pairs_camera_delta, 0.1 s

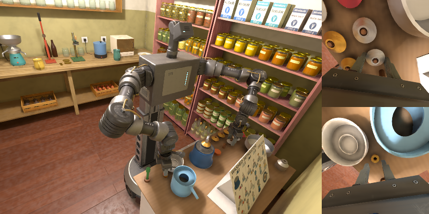R 21 339 896, 0 82 57, 19 56 -81, 35. L 495 239 1178, -10 83 55, 7 56 -83, 52. Base. Camera 1685, 11 -83 -55

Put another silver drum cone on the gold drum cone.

R: position x=+0 y=+0 z=+0 | L: position x=+0 y=-1 z=-1 grip=-4 | base forward=+0 left=+0 turn_left=+0.0
